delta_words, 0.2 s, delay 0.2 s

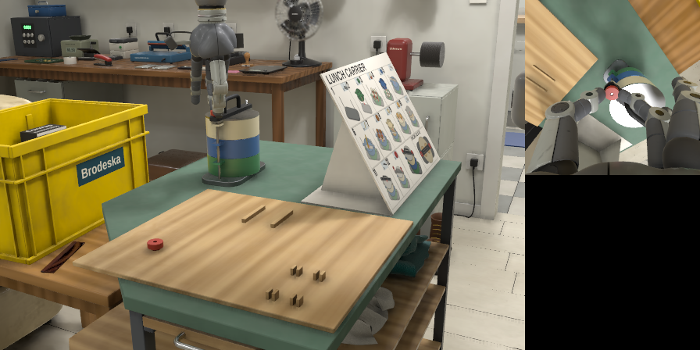R -107 234 1265, 0 100 -1, -25 1 97, 21, tips 0 -24 176, 30 105 171, 0 20 178, -30 103 172. Base. Camera 415, -1 30 95, 100 2 0

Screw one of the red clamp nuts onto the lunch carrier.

R up 2 tipaway 0 open 11t500494500i500504498m500507500r500507496 B500500500
